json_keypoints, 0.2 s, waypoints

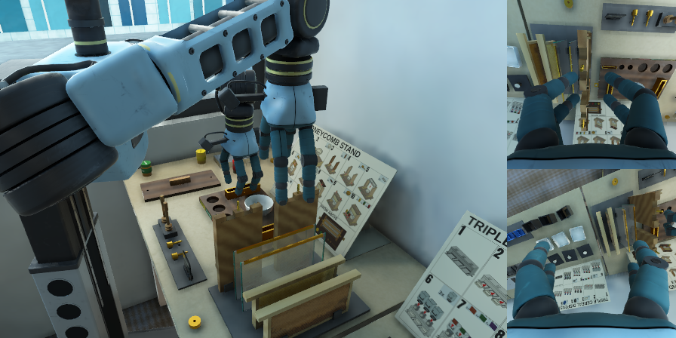R 375 -339 467, 0 0 -100, 0 100 0, 112, tips 19 -66 131, 19 66 131, -19 66 131, -19 -66 131. L 337 -89 305, 0 1 -100, -34 94 1, 36, tips 19 25 131, 19 -27 131, -19 -26 131, -19 27 131. Base. Camera 261 -783 717, 13 87 -48, 99 -15 0
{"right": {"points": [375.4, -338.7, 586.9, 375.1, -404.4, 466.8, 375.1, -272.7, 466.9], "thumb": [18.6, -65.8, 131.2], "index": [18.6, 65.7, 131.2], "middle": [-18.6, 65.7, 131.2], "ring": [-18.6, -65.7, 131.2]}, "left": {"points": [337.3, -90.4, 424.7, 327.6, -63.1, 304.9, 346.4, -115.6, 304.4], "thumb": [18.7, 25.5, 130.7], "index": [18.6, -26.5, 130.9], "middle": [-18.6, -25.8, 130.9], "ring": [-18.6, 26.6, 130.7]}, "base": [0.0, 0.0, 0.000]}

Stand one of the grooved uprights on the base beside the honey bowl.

{"right": {"points": [375.5, -338.0, 587.0, 375.4, -403.8, 466.9, 375.3, -272.1, 467.0]}, "left": {"points": [329.6, -110.3, 388.6, 321.3, -85.3, 268.7, 337.3, -134.4, 268.5], "thumb": [18.7, 24.7, 130.6], "index": [18.6, -25.1, 130.9], "middle": [-18.6, -24.4, 130.8], "ring": [-18.6, 24.7, 130.7]}}
